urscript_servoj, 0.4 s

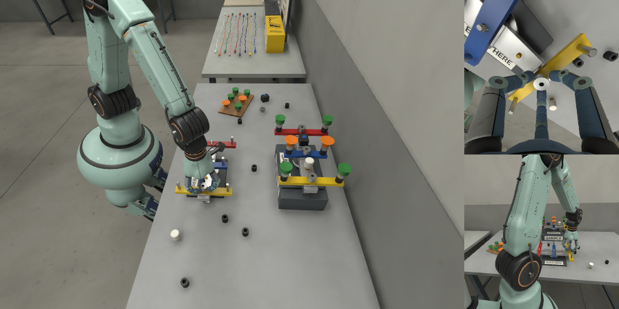R joints 37 13 122 10 37 29, 302 -234 101, 1 0 -100, 29 -96 0, 29, tips 0 -22 147, 20 12 147, -19 11 146. Torso joints 246. Base. Camera 451 -675 723, -8 68 -73, 100 8 -3
servoj([0.6384, 0.2313, 2.1361, 0.1679, 0.6419, 0.5113])
rq_move(203)
set_thumb([0.000, -0.022, 0.147])
set_index([0.020, 0.012, 0.147])
set_middle([-0.019, 0.011, 0.146])
set_torso([0.246])
set_base([0.000, 0.000, 0.0000])

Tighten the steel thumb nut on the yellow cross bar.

servoj([0.6366, 0.2335, 2.1318, 0.1615, 0.6491, -0.4214])
rq_move(202)
set_thumb([0.000, -0.023, 0.147])
set_base([0.000, 0.000, 0.0001])
